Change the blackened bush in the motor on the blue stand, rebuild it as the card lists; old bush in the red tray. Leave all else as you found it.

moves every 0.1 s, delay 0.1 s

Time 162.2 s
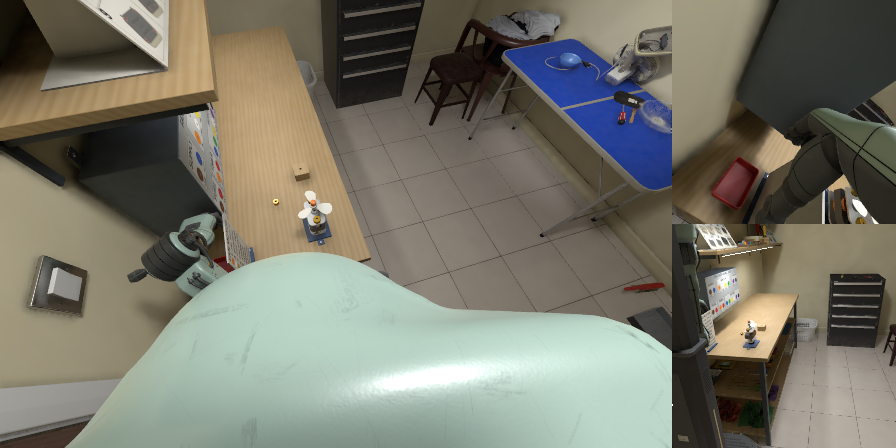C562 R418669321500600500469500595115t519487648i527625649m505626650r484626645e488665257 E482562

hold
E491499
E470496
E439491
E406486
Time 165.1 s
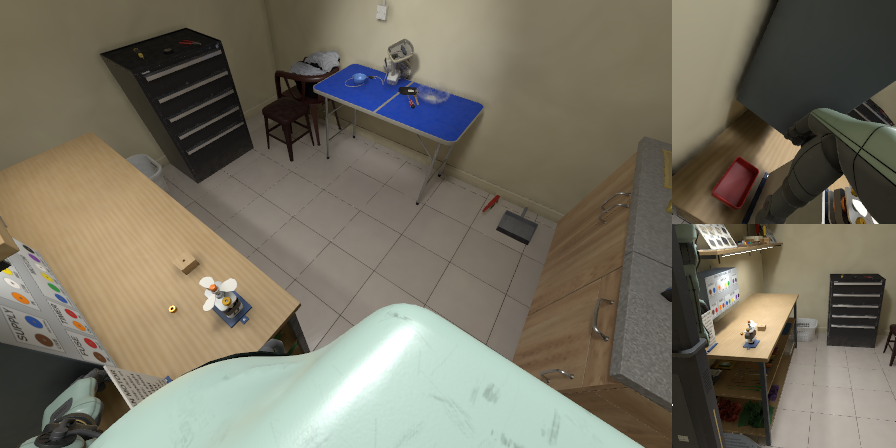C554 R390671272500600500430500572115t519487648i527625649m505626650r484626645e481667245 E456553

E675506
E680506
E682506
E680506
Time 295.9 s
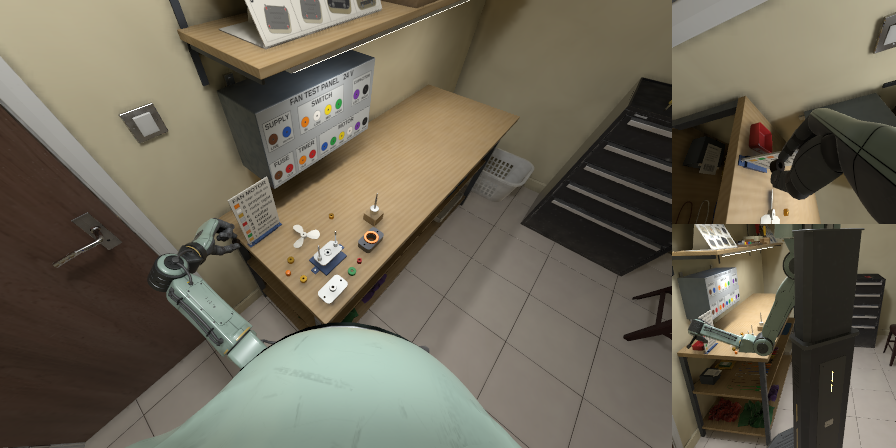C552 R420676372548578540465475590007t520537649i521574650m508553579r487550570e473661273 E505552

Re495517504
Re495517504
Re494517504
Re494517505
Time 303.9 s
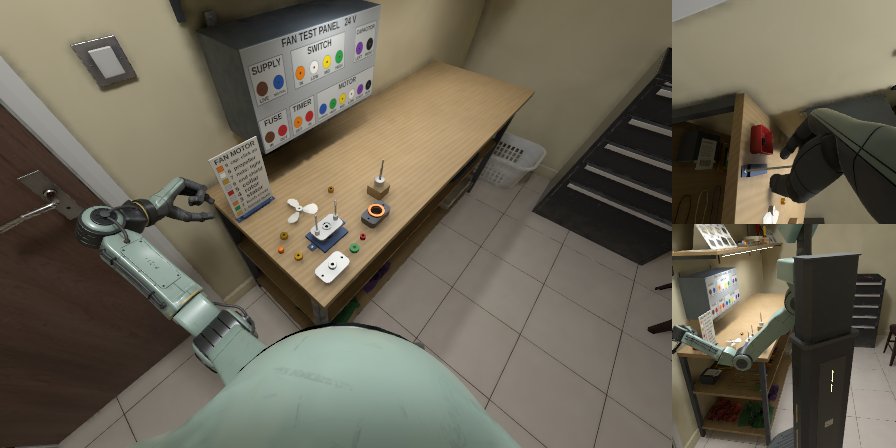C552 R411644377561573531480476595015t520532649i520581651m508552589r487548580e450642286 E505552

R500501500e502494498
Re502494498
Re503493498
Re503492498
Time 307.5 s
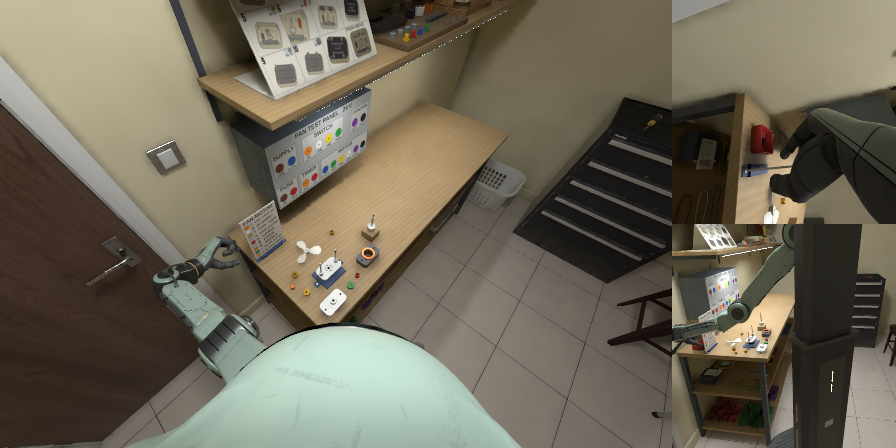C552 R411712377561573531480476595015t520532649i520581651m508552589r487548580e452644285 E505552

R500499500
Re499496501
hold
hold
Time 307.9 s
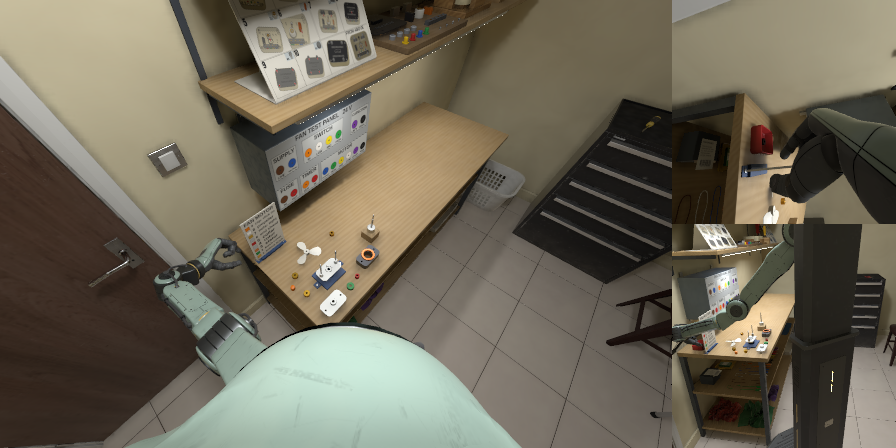C552 R411713377561573531480476595015t520532649i520581651m508552589r487548580e451643285 E505552

hold
R508501492501498498500
R517503484503495497500
R528505482503494497500
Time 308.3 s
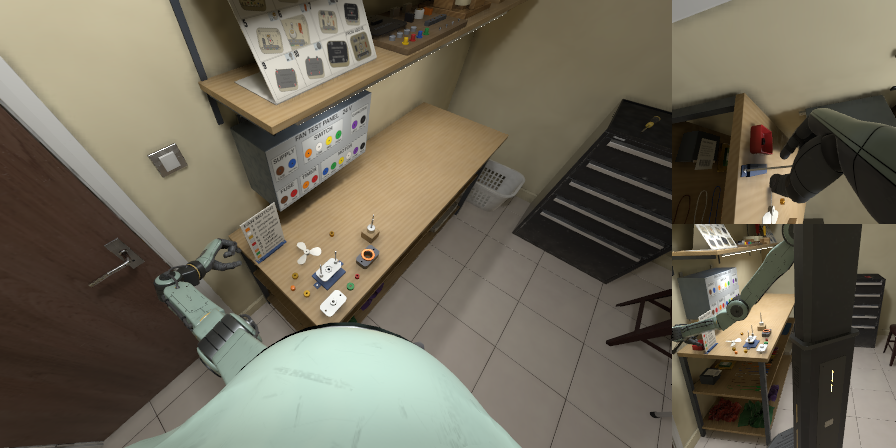C552 R413714375561572533477476594015t520532649i520581651m508552589r487548580e458650280 E505552

R536505484504494496500
R543507489503495496500
R548508498501496497500
R550507508500496500500
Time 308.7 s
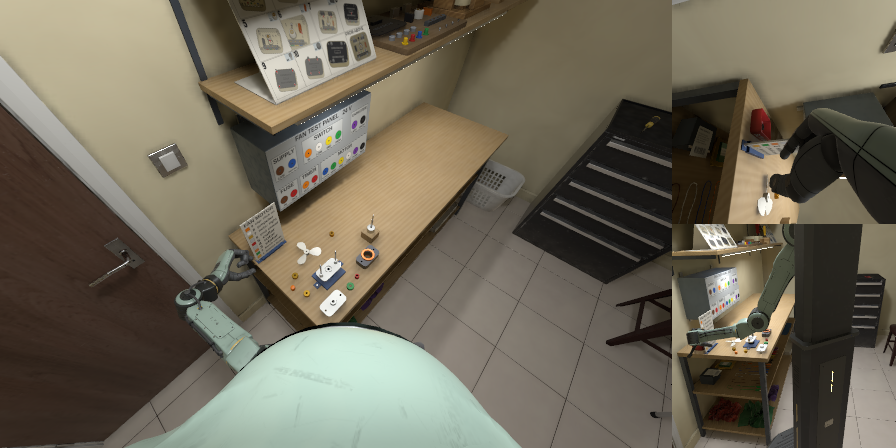C552 R429716370561568541468473591015t520532649i520581651m508552589r487548580e477662269 E505552

R550505516498497503500
R548504523497497505500
R545504529496497507500
R542505533495498510500
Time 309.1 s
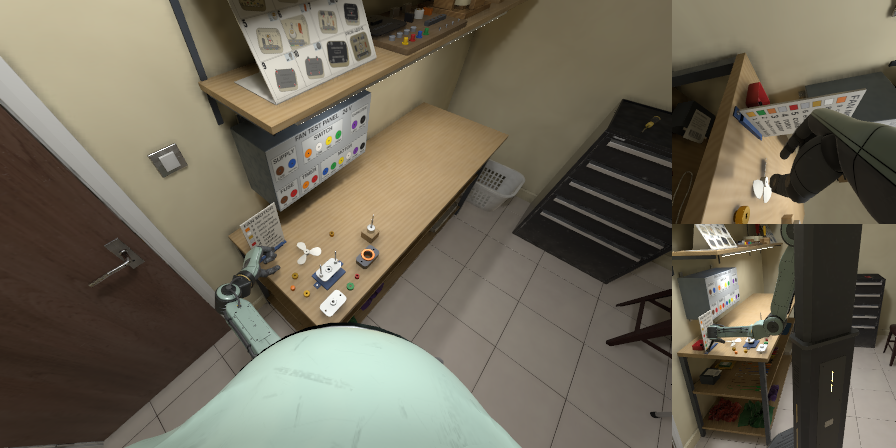C552 R451719379555572541465475590015t520532649i520581651m508552589r487548580e491666266 E505552

R540505536495498511500
R538505537495497511500
R538505536494497510500
R537505535493497509500
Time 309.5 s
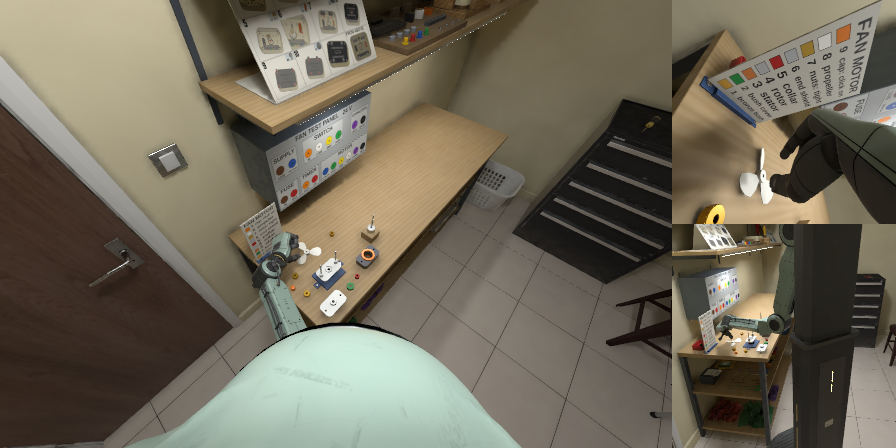C552 R468722394541584536465478591015t520532649i520581651m508552589r487548580e496665272 E505552

R536504533493496508500
R536504531493495508500
R536504530493495507500
R536504529492495506500
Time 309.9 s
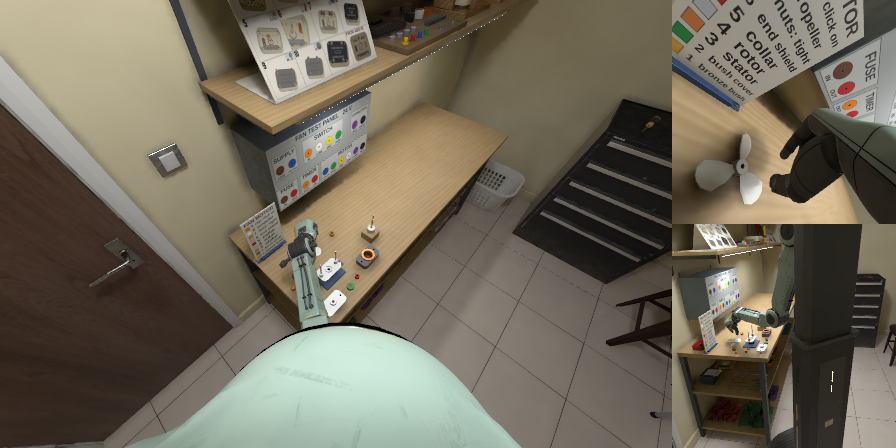C552 R483725408528592528462484591015t520532649i520581651m508552589r487548580e500661285 E505552

R535503527492495506500
R533503525492494505500
R528503520493495504500
R523502516494496503500
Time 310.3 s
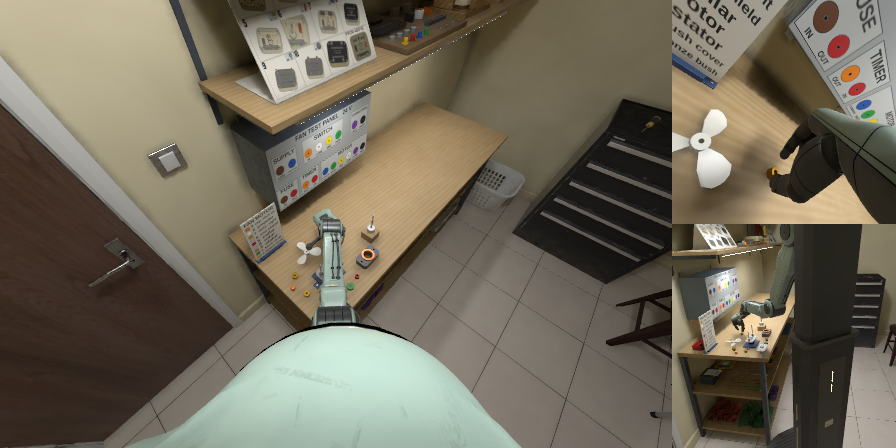C552 R498727420519596518455492589015t520532649i520581651m508552589r487548580e507652303 E505552

R514501509496497502500
hold
hold
R499499500
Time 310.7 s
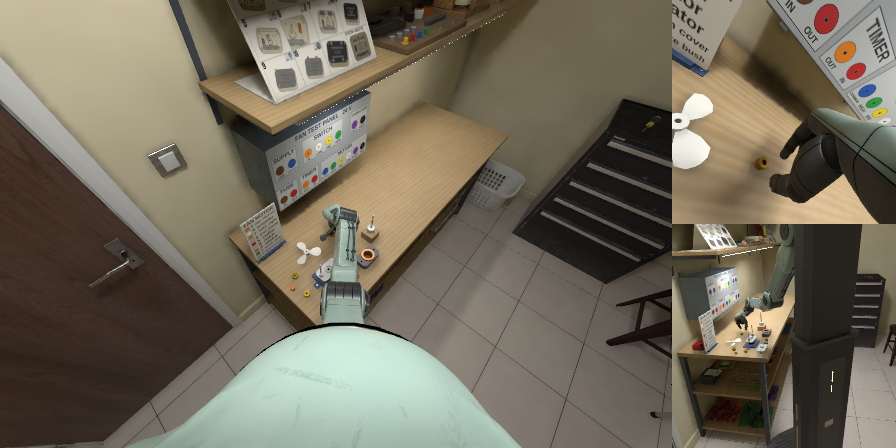C552 R503727423516598514452495588015t520532649i520581651m508552589r487548580e509648308 E505552

hold
R495505500
R488511500501499500500
R489515500
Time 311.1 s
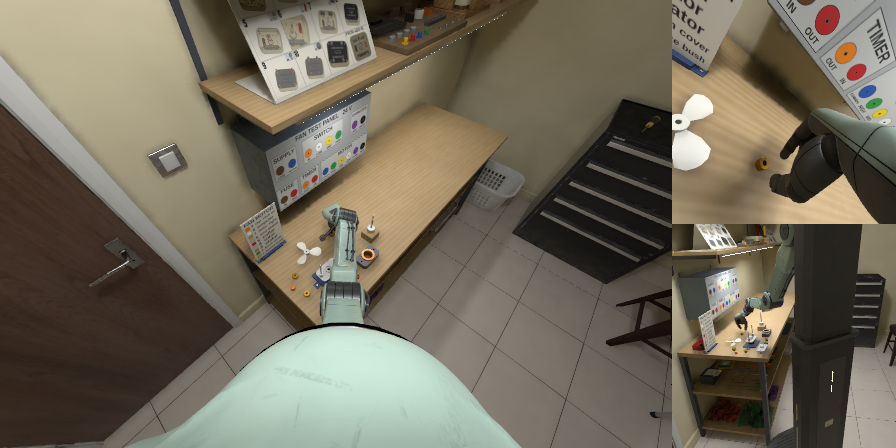C552 R501729423516598514452495588015t520532649i520581651m508552589r487548580e508648309 E505552

R495517500
R499514500
R500509500
R500504500
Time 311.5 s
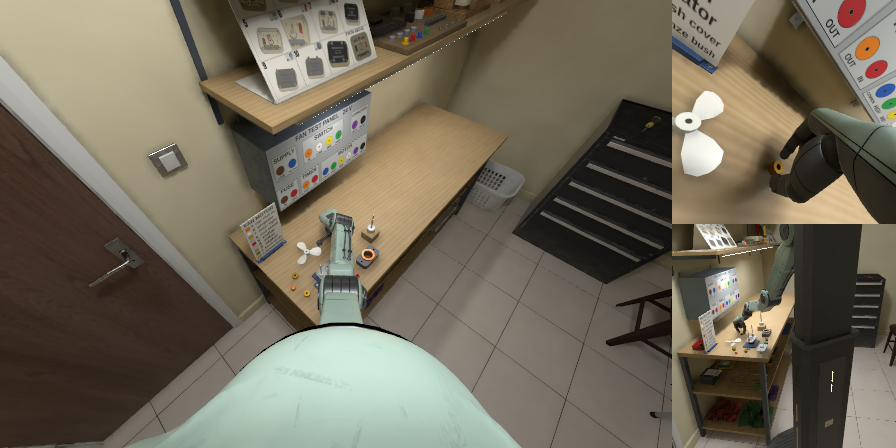C552 R499735423516598515451494587015t520532649i520581651m508552589r487548580e508645312 E505552

hold
hold
Rt500502500i501495499
Rt500505500i501493499
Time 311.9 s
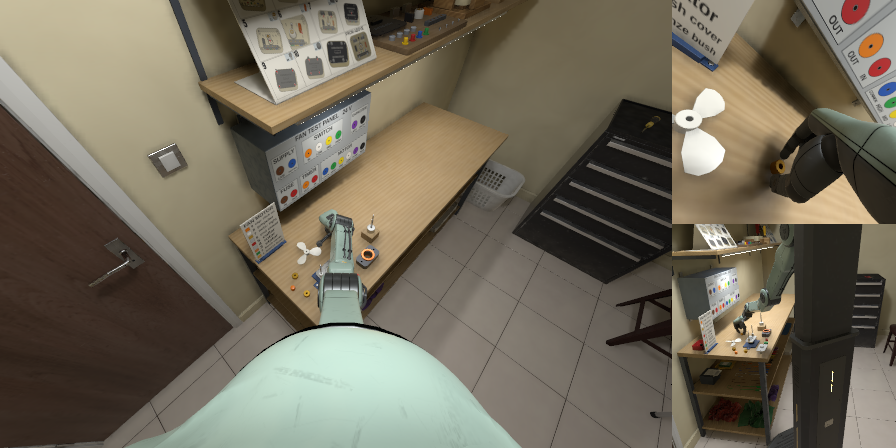C552 R499736423516598515451494587015t520532649i520581651m508552589r487548580e508645312 E505552

hold
Rt500504500i500496500
Rt500504500i500497500
Rt499500500i500501500
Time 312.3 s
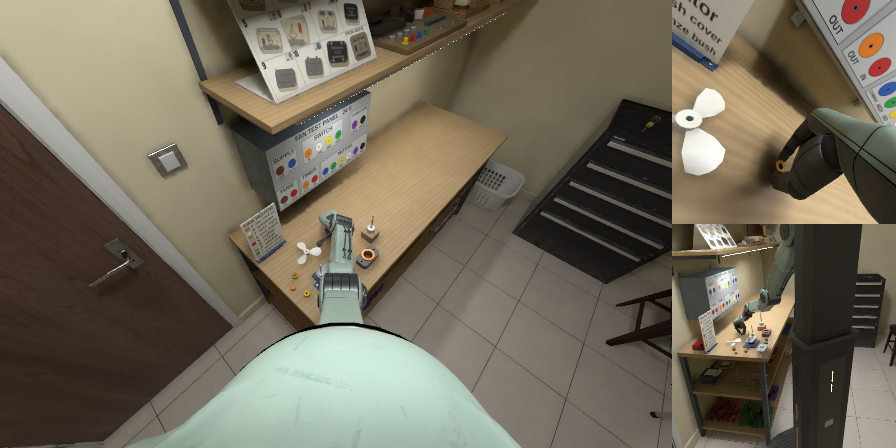C552 R499736423516598515451494587007t520537649i521574650m508552589r487548580e508645312 E505552

Rt500504499i500497499m500500499r500500499
Rt501508498i501492498m500500496r500500496
R500496500t501510497i501490497
R500487500m500500496r500500496
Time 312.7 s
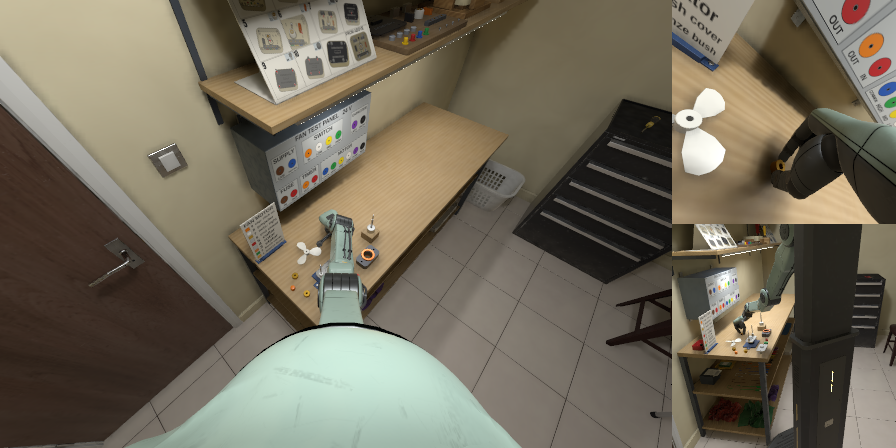C552 R499735423516598515451494587006t519538648i521573650m508552586r487548576e508646312 E505552

R500478498500499500500t501511497i501490497m500500496r500500497
R500473493500498500500m500500496r500500497
R500471489499497500500m500500496r500500497
R499471486499496500500m500500496r500501497
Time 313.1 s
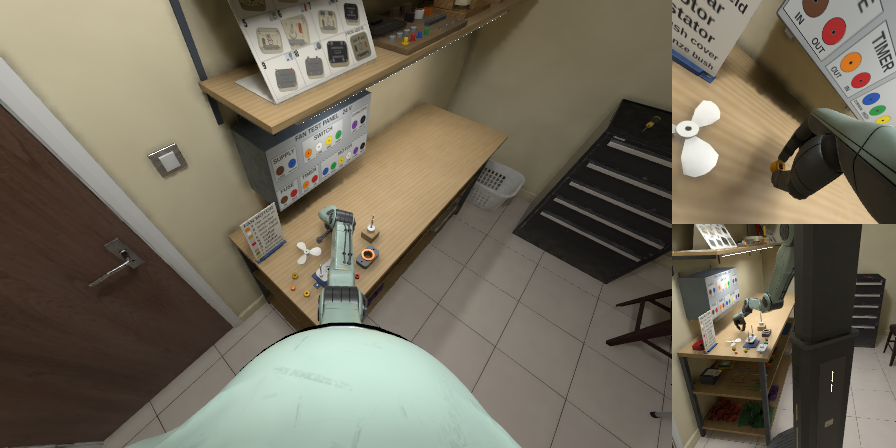C552 R499724421516598515449495586005t519538648i521573650m508552582r487548573e508651304 E505552

R499471481500496500500
R499472475500496500500m500500497r500501497
R499472470499495500500
R499472465499494501500m500501497r500501498
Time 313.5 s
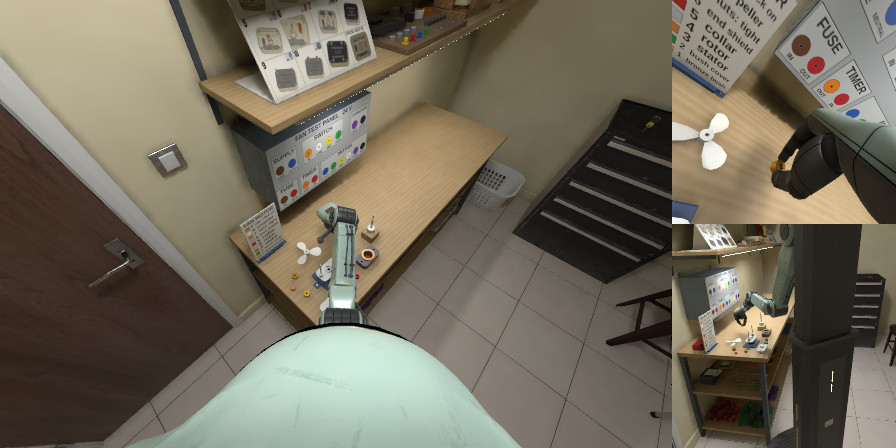C552 R498711410515597517443494582005t519538648i521573650m508553578r487550569e509658292 E505552

R499474460499493501500
R498476456499492500500t502511497r499502499
R497480454499492500500
R498485452499492500500
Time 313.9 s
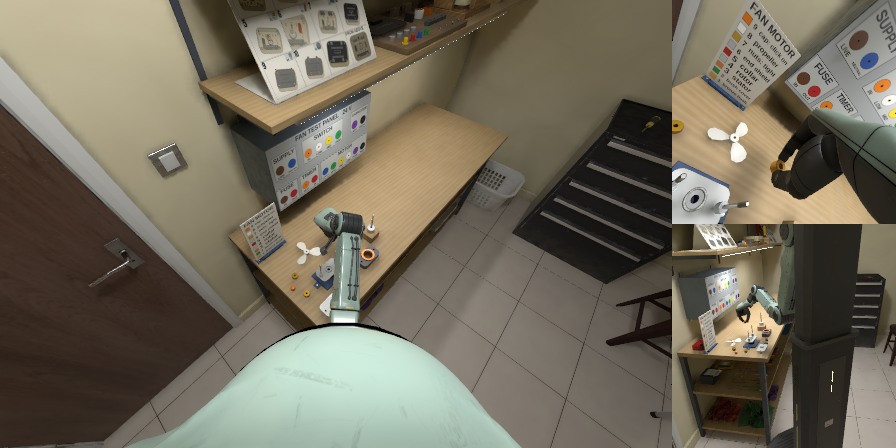C552 R498700391512597519435494575006t519538648i521573650m508554576r486552568e509664277 E505552

R498495455499492500500
R498507461499492500500
R499520474499493500500
R500531488
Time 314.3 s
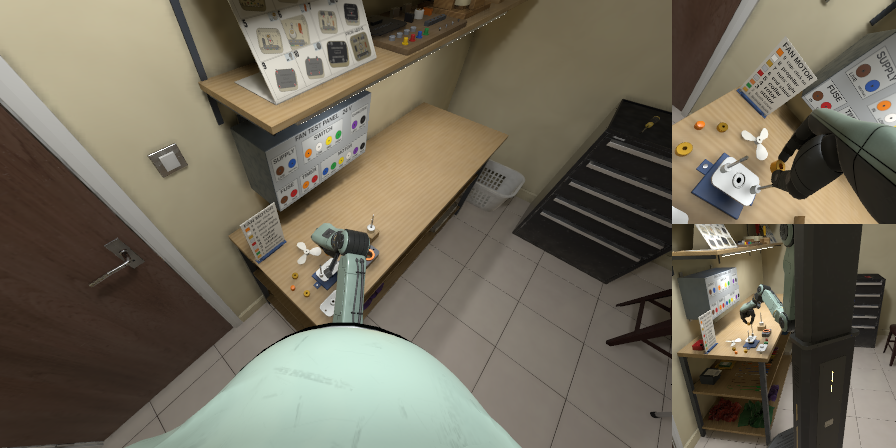C552 R497702375511597520426494567006t519538648i521573650m508554576r486552568e509668264 E505552

R500537498
R500538500
R500532500
R500524500
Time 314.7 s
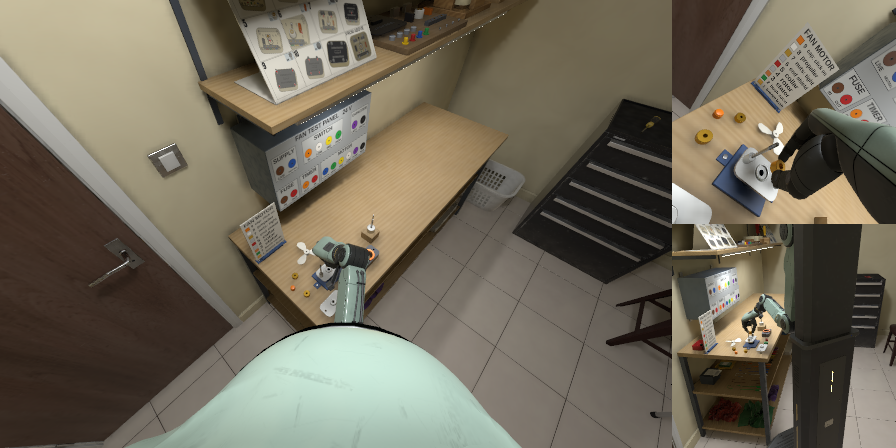C552 R497718374510598519426495567006t519538648i521573650m508554576r486552568e508668261 E505552

R500515500
hold
hold
hold
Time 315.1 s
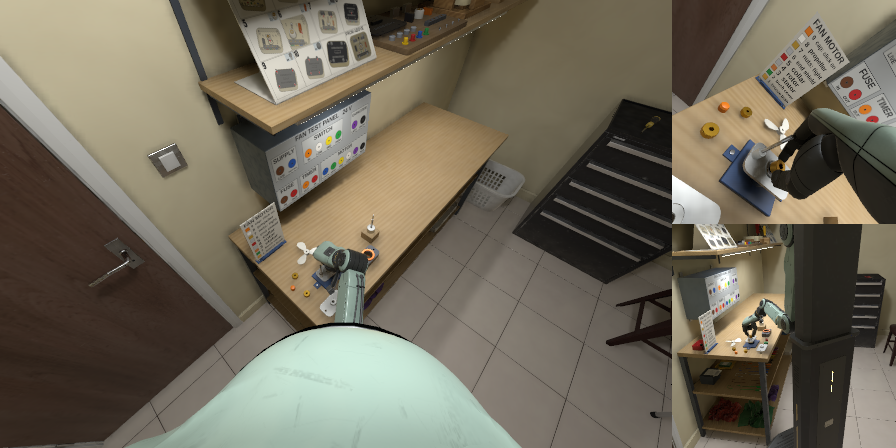C552 R497722374510598519426494567006t519538648i521573650m508554576r486552568e508668261 E505552

R500501500
hold
R500502501
R500502501
R499501501
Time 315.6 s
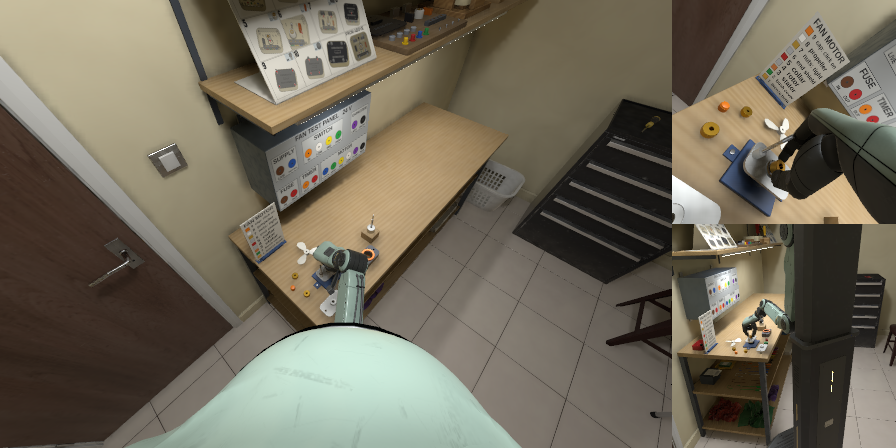C552 R497723374510598519426495567006t519538648i521573650m508554576r486552568e508668261 E505552

hold
R498500499
hold
R500500498
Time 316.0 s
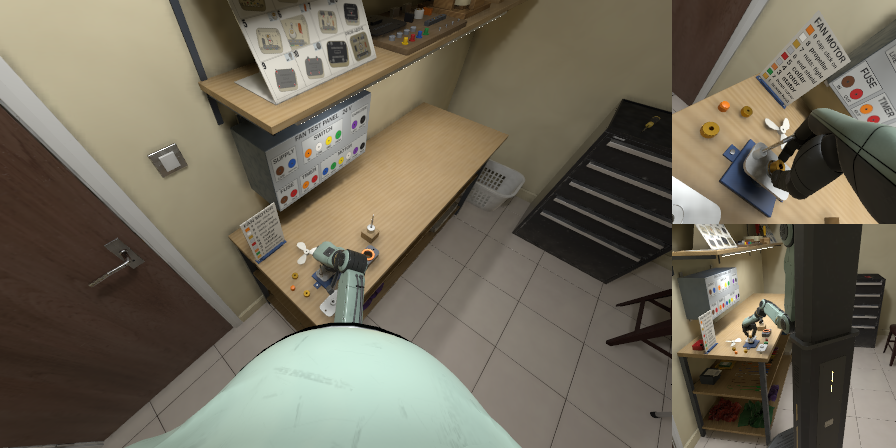C552 R497723374510598519426495567006t519538648i521573650m508554576r486552568e508668261 E505552

R501500498
R502501499
R502501500
R500501501
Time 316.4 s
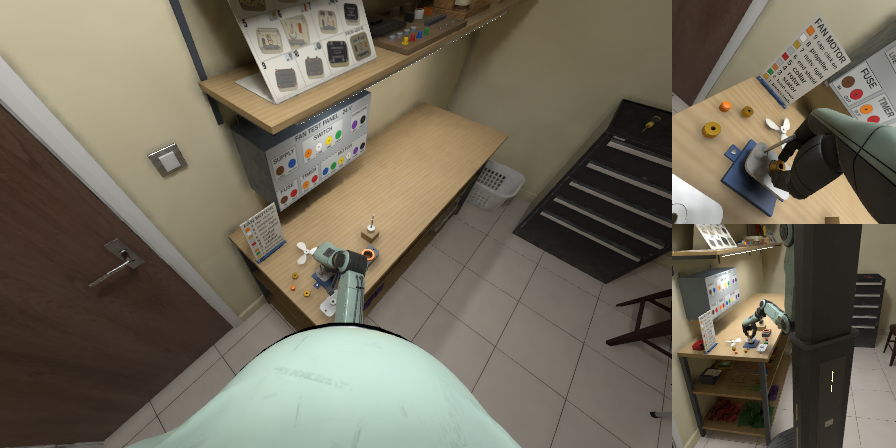C552 R497723374510598520426494567006t519539648i521573650m508554576r486552568e508668260 E505552

R499502501
R499503501
R499503500
R500503500
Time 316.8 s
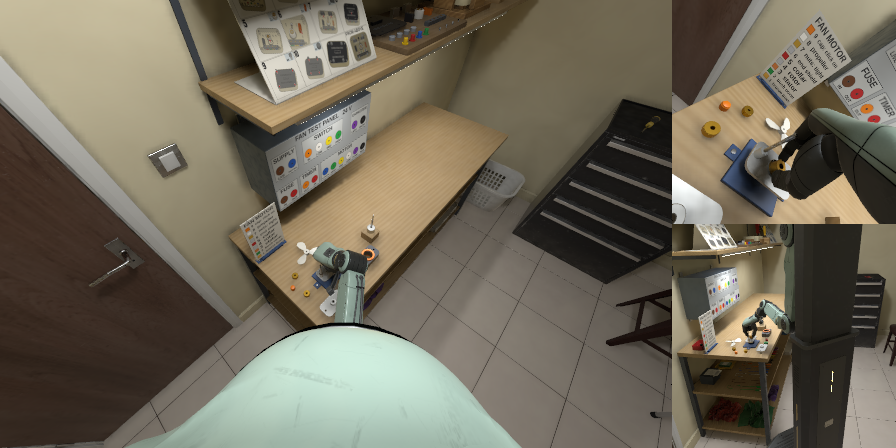C552 R497724374510598519426494567006t519539648i521573650m508554576r486552568e508668261 E505552

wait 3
R500501500t501505499i501495499
R500500500t500499500i500499500
Ri500501500
hold
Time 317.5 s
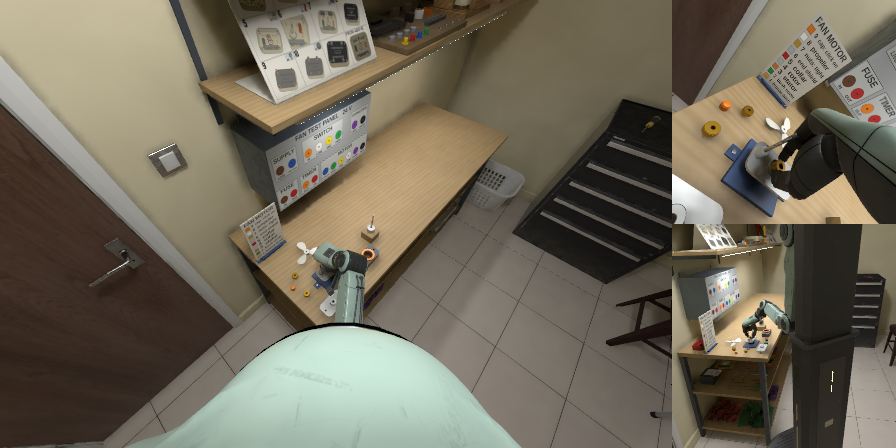C552 R497724374510598519426494567008t519537648i521574650m508554576r486552568e508668261 E505552

Rt500499500i500501500
Ri500501500
Rt500496500i499504500
R500499500
R500491500m500500502r500499503
R500485500i500502500m500497505r501497507
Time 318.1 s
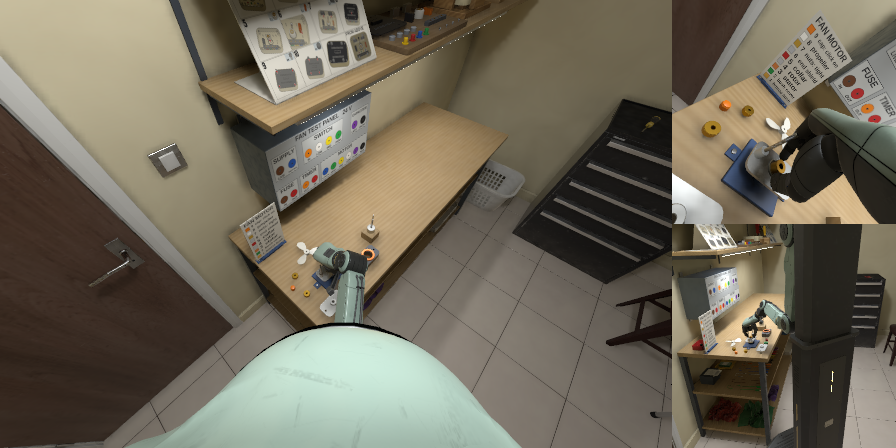C552 R497723374510598519426494567014t519533648i520578650m508554576r486552568e508668260 E505552

R495488504t501499500i500502500m500499508r501497508
R490494509m500500505r500498507
R489500510m500500503r500500505
R491503508m500500503r500500503
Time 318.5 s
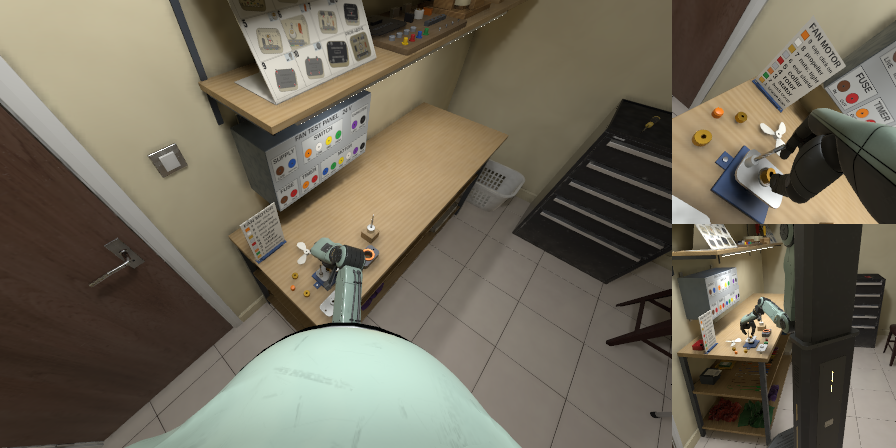C552 R494719377510598519426495567015t520532648i520581650m508552583r486548578e508668263 E505552

R495505504r500500502
R499506501m500500503
R500507500m499500503
R501509499
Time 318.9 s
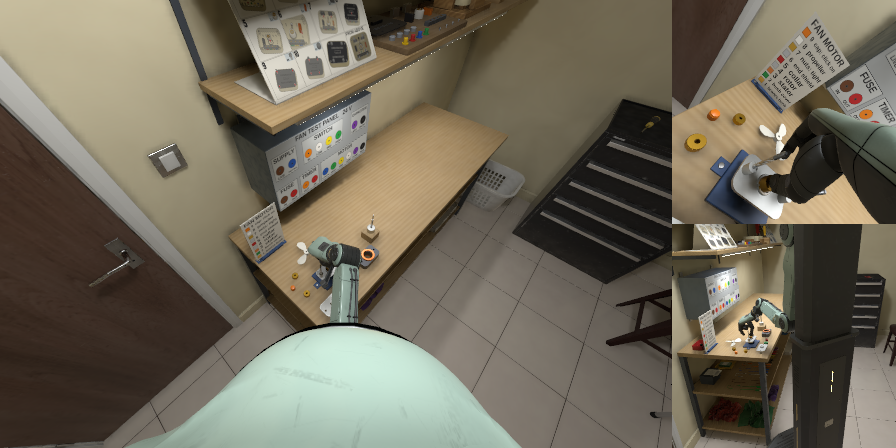C552 R492721378510598520426494567014t519533648i520581650m508552587r486548580e508667265 E505552

R501510500t500498501m500501503
R500507500m500501502
R500503500
R501498500t501496501
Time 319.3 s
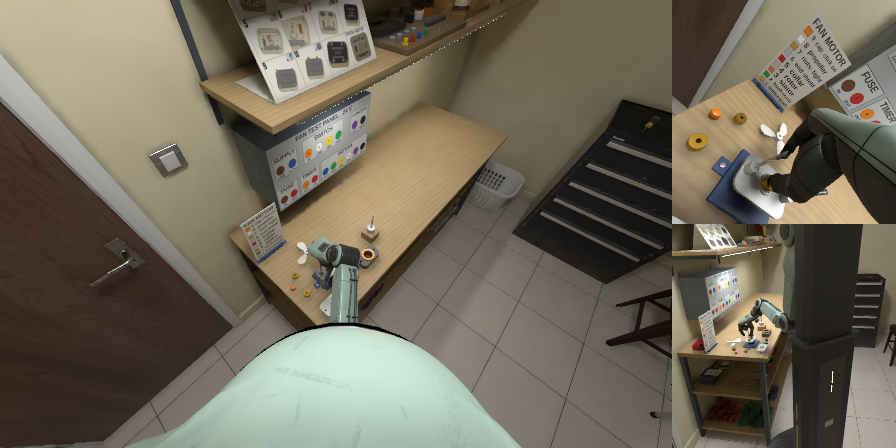C552 R492722378511597519426495567014t519534648i520581650m508552589r486548580e508667265 E505552

R501494500t501496501
R502492498
R507490494t500499500
R511491491t500501500
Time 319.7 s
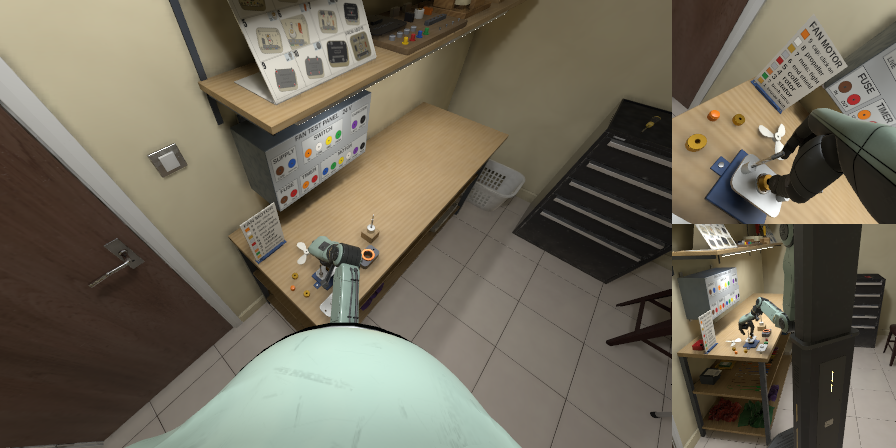C552 R494718377510598520426494567018t520530649i520581650m508552589r486548580e508668263 E505552

R508495493
hold
hold
hold
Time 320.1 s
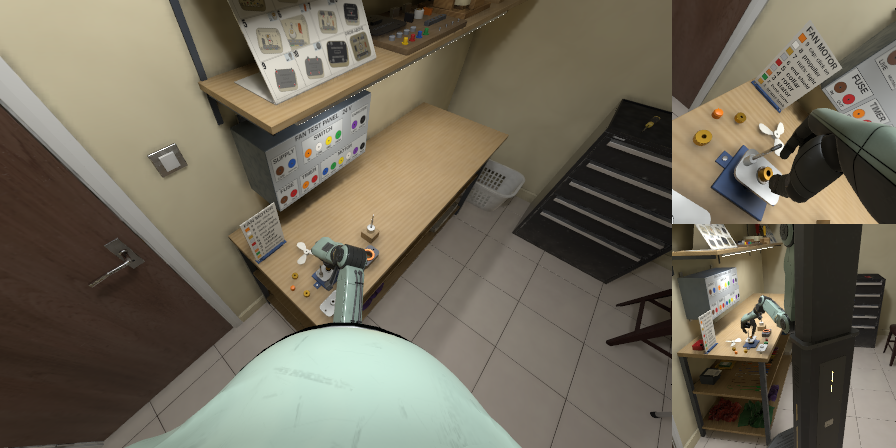C552 R496717375510598520426494567017t520531649i520581650m508552589r486548580e508668262 E505552

R500489500t499497500i499503500
R500478500t500496500i499504500
R500470500
R501468500
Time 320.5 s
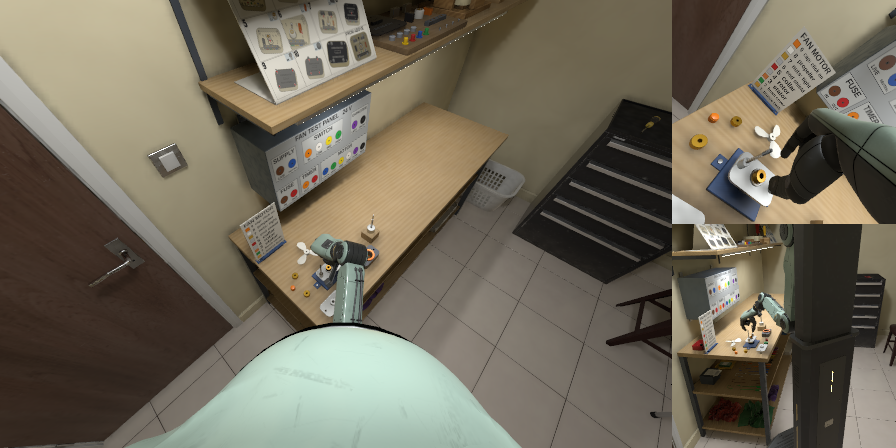C552 R496709375510598520426494567022t520528649i520584650m508553589r486548580e508668263 E505552

R506478497
R512494493499500500500
R521512488
R528526484499499500500
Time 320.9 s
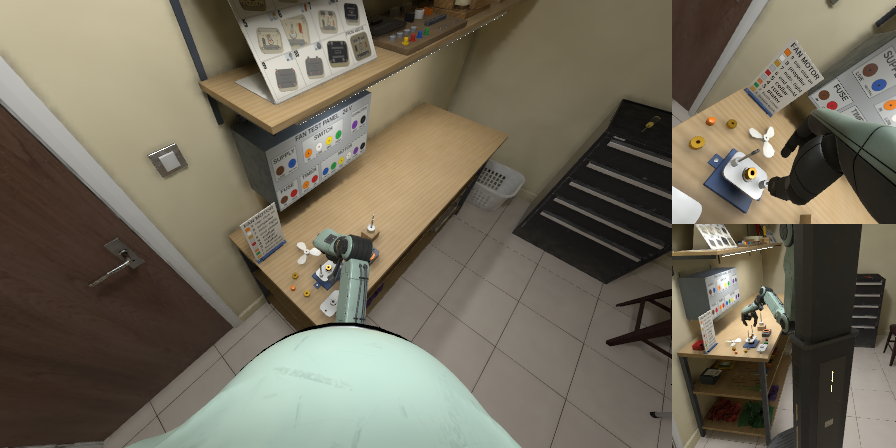C552 R501705372510598519426495567022t520527649i520585650m508553589r486548580e509668261 E505552

R530534482
R530536482499500499500
R529535483
R526531484
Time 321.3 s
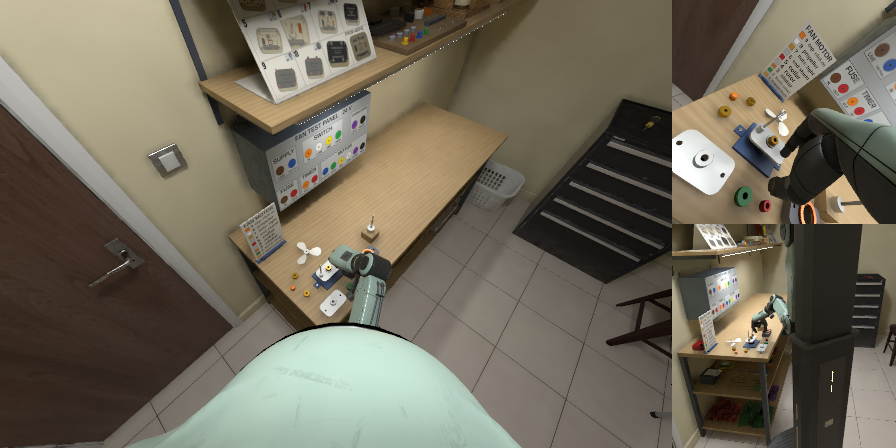C552 R515720364510598518425496566022t520527649i520585650m508553589r486548580e510669255 E505552

R520523487
R513514492
R507507497
R502502499
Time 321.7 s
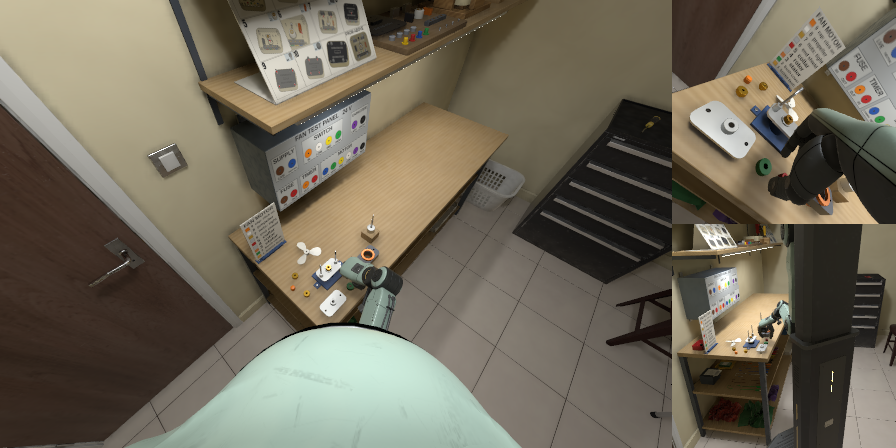C552 R521728360510598518425496566022t520527649i520585650m508553589r486548580e510669254 E505552

hold
hold
R495506500500499500500
R491512500
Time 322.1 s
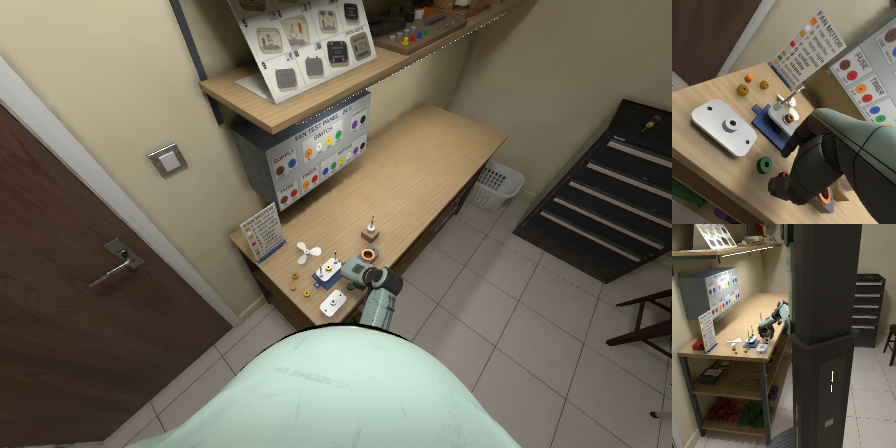C552 R520729360511598518425496566022t520527649i520585650m508553589r486548580e510669254 E505552

R493516500
R498517500
R500513500
R500508500
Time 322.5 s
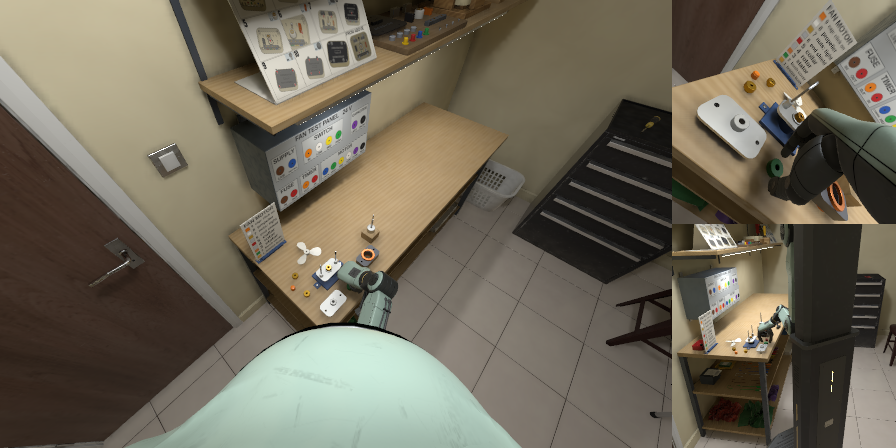C552 R519736360511598518425496566022t520527649i520585650m508553589r486548580e510669254 E505552

R500504500
hold
hold
Rt500506500i500496500
Rt500507500i501495500
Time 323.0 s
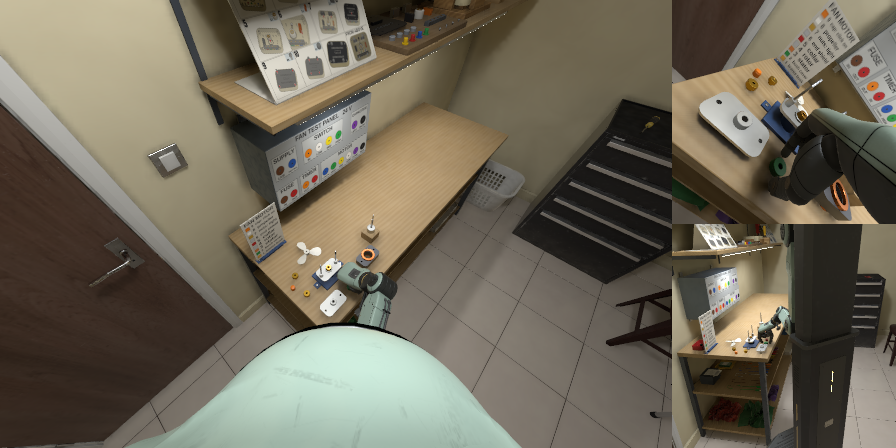C552 R519736360511598518425496566022t520527649i520584650m508553589r486548580e510669254 E505552

Ri501495500
Rt500507499i500495500
Ri500495500
Rt501502500i500499500
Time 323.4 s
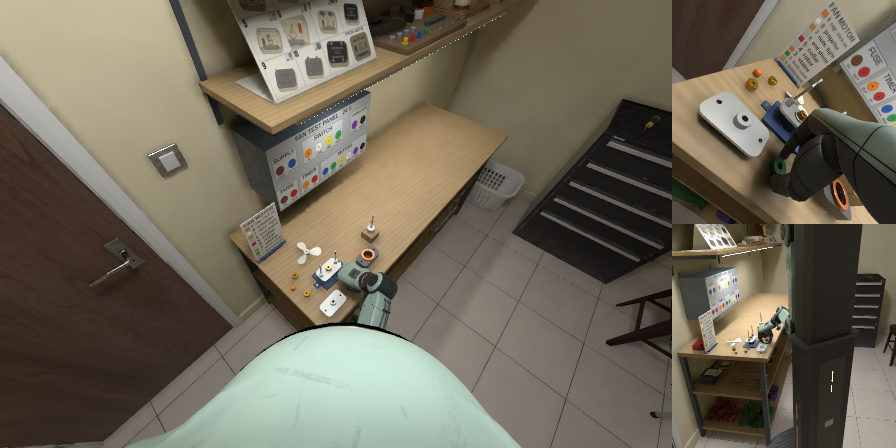C552 R519736360511598518425496566014t519533649i520579650m508552589r486548580e510669254 E505552

Rt501505499i501495499m500500499r500500499
Rt501510497i501491497m500500496r500500496
Rt502512497i502488497
Rm500500496r500500496
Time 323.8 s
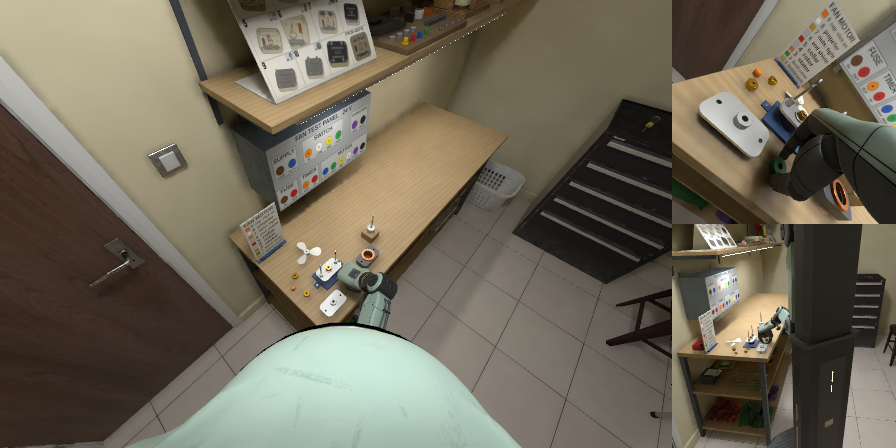C552 R519736360511598518425496566012t519534649i521578650m508553587r486548577e510669254 E505552

R500495500t502512497m500500496r500500497
R500485500i501489497m500500496r500500497
R498472502t501508498i500493498m500500496r500501497
R494460504t501505499i500495499m500500496r500501497
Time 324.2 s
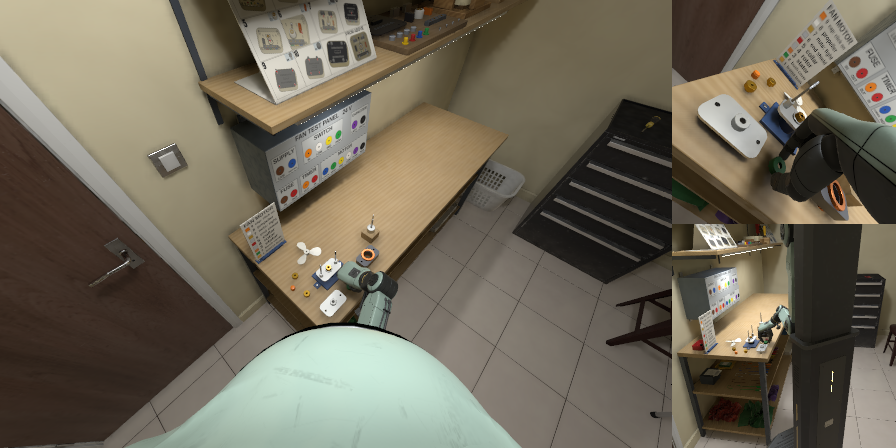C552 R519732360511598518425496566011t519535648i521578650m508553582r486548573e509669253 E505552

R488455508
R482456512t501507499i501493499m500501498r500501498
R476459516t501508499i501491498m500501498r500501498
R471463519500501500500t501510498i502490497m500501498r500501498
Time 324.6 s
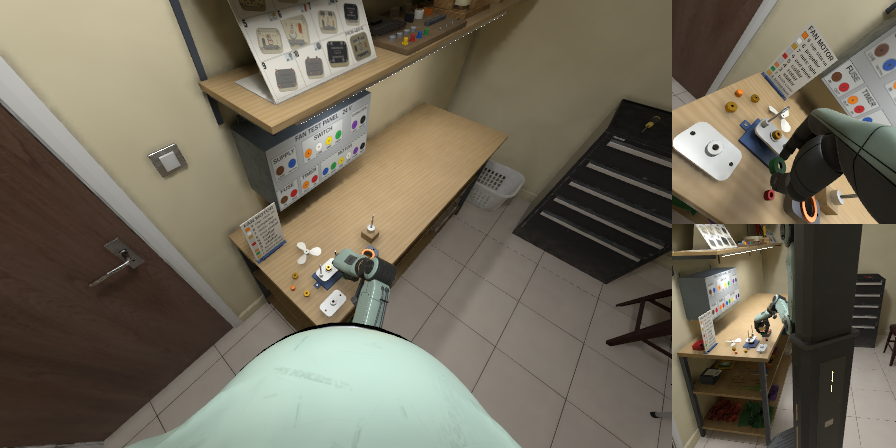C552 R512712365511598518425496566013t519534649i520578650m508553578r486550570e510668257 E505552

R469472520r500501498
R470482519t501509498i501492498m500500499
R477498514t501507498i501494499r500501499
R488516508i500495499r500500501
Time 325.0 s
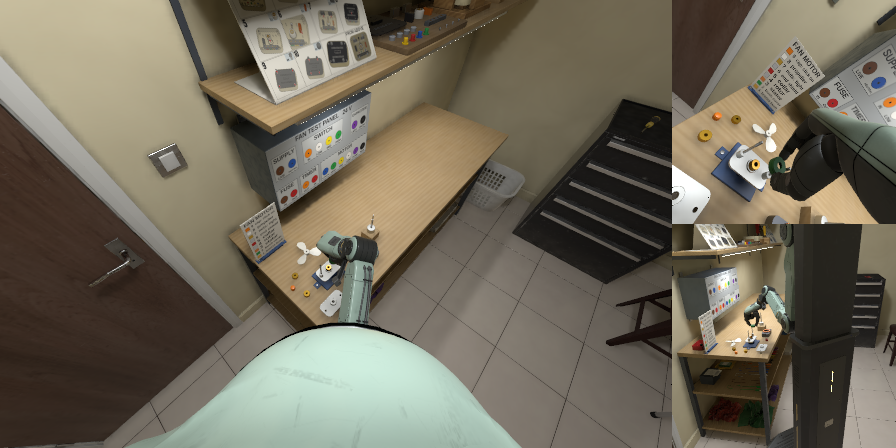C552 R499702373512598518425497567012t519534649i521578650m508554576r486551568e509668264 E505552

R496528503i501493498m500500501
R500534500t501508498i501491498
R501532499t501509498m500500499r500500499
R500525499t501511498i502490498m500500499
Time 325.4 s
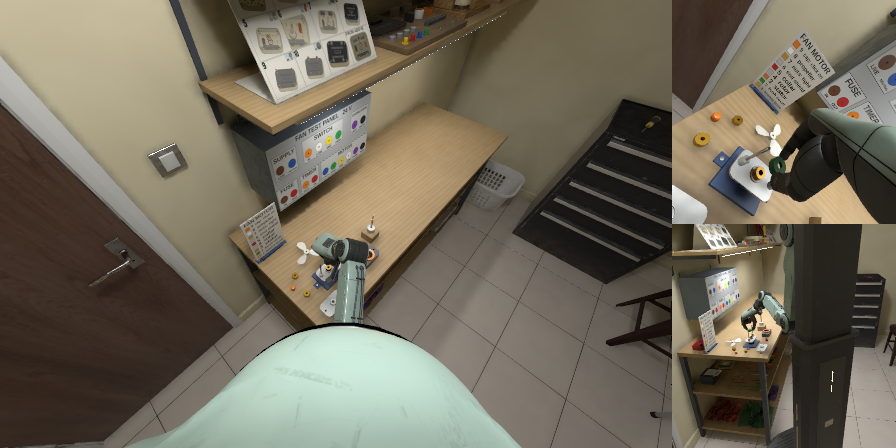C552 R497714374511598518425496566012t519534648i521578650m508554577r486551569e508668262 E505552

R500515500t501512497i502488497
R500506500t501510498i501490497
Rt500506499i500494498
Rt500504499i500495499m500500501r500500501
